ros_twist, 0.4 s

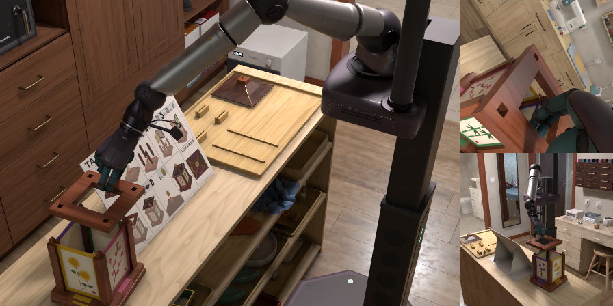R 509 582 1129, 34 8 -94, -12 99 4, 31, tips 17 24 124, 24 69 126, 8 69 125, -10 43 56, -22 41 51. Base. Camera -349 1528 2148, 39 -70 -60, -87 -49 0

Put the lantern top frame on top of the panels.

twist: {linear: {x: 0.003, y: 0.060, z: -0.053}, angular: {x: 0.00, y: 0.00, z: 0.00}}
gripper: {position: 0.016}
thumb: {thumb_x: 0.000, thumb_y: 0.000, thumb_z: 0.000}
index: {index_x: 0.000, index_y: 0.000, index_z: 0.000}
middle: {middle_x: 0.000, middle_y: 0.000, middle_z: 0.000}
ring: {ring_x: 0.000, ring_y: 0.000, ring_z: 0.000}
little: {little_x: 0.000, little_y: 0.000, little_z: 0.000}
cmd_vel: {linear: {x: 0.000, y: 0.000}, angular: {z: 0.000}}
